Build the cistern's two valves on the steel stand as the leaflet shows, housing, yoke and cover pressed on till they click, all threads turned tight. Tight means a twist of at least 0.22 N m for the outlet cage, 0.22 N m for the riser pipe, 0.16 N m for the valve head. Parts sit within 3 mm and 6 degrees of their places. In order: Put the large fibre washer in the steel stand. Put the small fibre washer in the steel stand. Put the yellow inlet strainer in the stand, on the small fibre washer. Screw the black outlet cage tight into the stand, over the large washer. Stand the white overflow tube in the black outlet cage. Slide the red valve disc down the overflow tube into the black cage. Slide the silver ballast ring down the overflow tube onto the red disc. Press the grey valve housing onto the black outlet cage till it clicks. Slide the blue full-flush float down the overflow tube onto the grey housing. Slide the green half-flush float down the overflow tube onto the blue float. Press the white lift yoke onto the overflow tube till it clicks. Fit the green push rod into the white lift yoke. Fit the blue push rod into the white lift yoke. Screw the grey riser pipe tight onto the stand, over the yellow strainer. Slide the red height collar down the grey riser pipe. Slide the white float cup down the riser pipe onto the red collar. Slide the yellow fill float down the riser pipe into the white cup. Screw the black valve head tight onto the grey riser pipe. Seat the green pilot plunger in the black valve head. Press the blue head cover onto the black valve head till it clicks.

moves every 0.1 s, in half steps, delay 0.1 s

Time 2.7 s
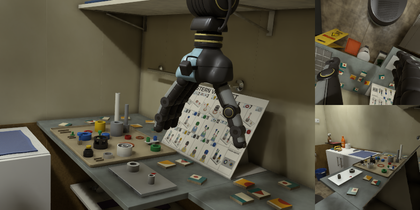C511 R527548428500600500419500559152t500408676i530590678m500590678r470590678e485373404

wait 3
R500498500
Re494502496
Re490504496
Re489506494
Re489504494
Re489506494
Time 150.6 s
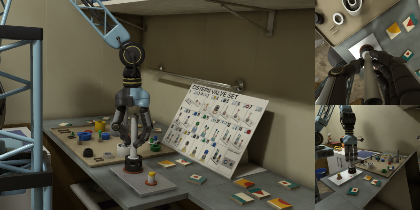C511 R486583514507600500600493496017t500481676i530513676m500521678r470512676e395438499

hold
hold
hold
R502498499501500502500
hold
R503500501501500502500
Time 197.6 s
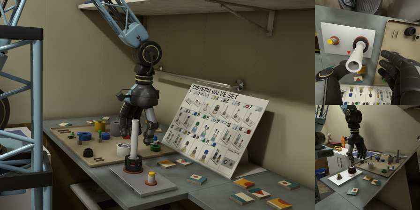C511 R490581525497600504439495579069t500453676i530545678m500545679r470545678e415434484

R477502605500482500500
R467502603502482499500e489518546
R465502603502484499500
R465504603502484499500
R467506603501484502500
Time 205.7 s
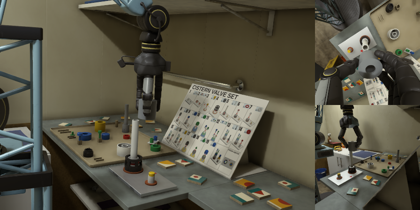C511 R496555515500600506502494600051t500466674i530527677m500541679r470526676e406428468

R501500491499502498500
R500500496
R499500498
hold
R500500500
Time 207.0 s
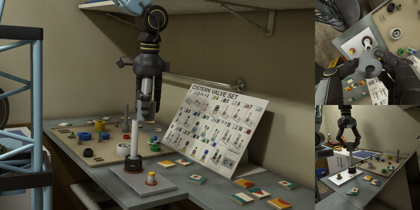C511 R495555513500600505504495600051t500466675i530527677m500541679r470526676e405427465

R461502501
R468506500503500501500
R481518501
R492530501
R497542499
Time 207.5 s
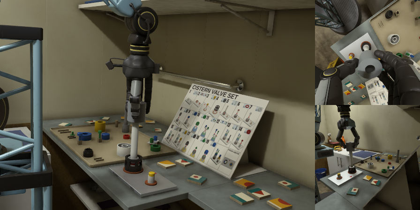C511 R487558513500600508504492600051t500466675i530526676m500541679r470526676e403426458

R500550500
R500548500502500499500e507510543
R500540500
R500526500
R501514497
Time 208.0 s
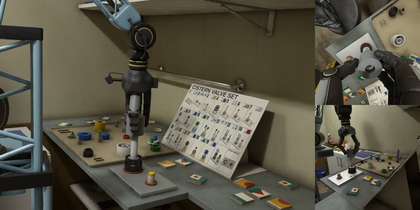C511 R487569513500600508504492600051t500466675i530526676m500540679r470526676e405428468

R499506498
hold
hold
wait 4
R501500502
hold
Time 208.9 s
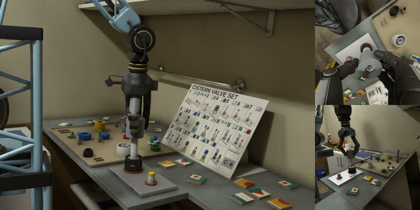C511 R487570513500600509504491600051t500466675i530526676m500540679r470526676e405428469

R501502502
R500504500
R500504500
R500504500
R500504500
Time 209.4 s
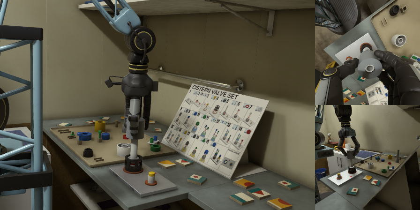C511 R487571513500600509504491600051t500466675i530526676m500540679r470526676e406429470

R500506500
hold
hold
hold
R499506498
R499514498
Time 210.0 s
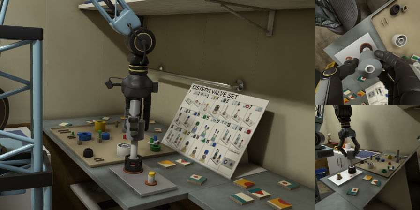C511 R487572513500600509504491600051t500466675i530526676m500540679r470526676e406429471

R500528500
R500540500
R500550500
R500552500
R500546500
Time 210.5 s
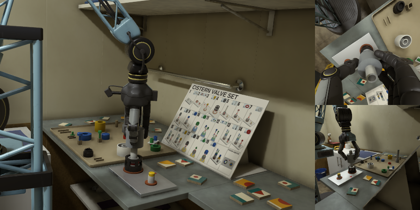C511 R487580513500600508504492600051t500466675i530526676m500540679r470526676e409431478

R500538500
R499524498
R500514500
hold
hold
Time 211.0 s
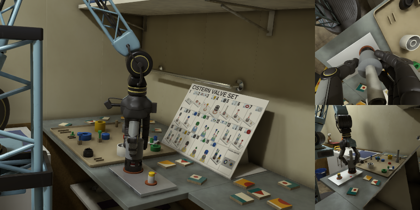C511 R487588513500600508504492600051t500466675i530526676m500541679r470526676e413434484

R500504500
R500506500
R500510500
R498514501
R498518501
R498520501t500531489i500490497m500475495
R500520500
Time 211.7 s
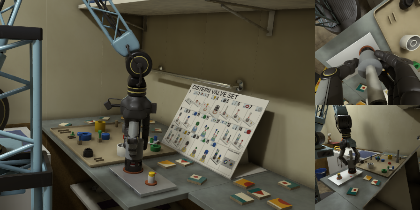C511 R487589513500600509504491600051t500466675i530526676m500541679r470526676e413434484

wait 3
R501514502
R501510502
R501506502
R501502502
R501498502
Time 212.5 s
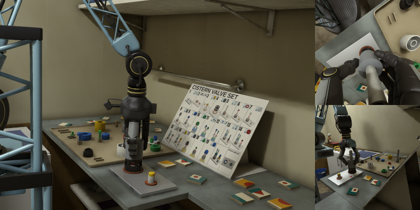C511 R487589513500600509504491600051t500467674i530527676m500541679r470526676e413434484

R501496502
hold
R501496502
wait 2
R501498502t500516496i500494499m500486498r500495499
R501500502t500500499i500499500m500499500r500499500
Rt500499500i500501500m500501500r500501500
R500502500
R500502500t500501500i500501500m500501500r500502500
Rt500500499i500502500m500501500
Rt500496500i500506500m500505500r500506500
Rt500490501i500515501m500508500r500515501
Rt500486501i500518501m500508499r500518501
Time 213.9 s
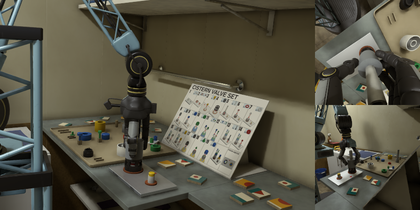C511 R487589513500600509504491600058t500463675i530530677m500545679r470529676e413434484

Rt500490501i500512501m500504499r500512501
R500492500t500495500i500505500m500500499
R500480500t500499500m500498499
R500460500m500497500
R500444500t500501500i500499500m500499500r500499500
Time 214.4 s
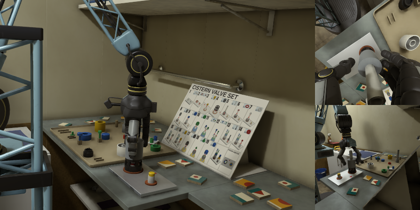C511 R487587513500600509504491600075t500452676i530546678m500550678r470545678e412433483

R497440503500502500500t500502500i500498500m500496500
R491446510498504501500i500499500m500499500
R474462526498510501500t500507500i500497500m500496500r500497500
R458478546498516501500t500501500i500499500m500498500r500499500
R443496567500524500500m500497500
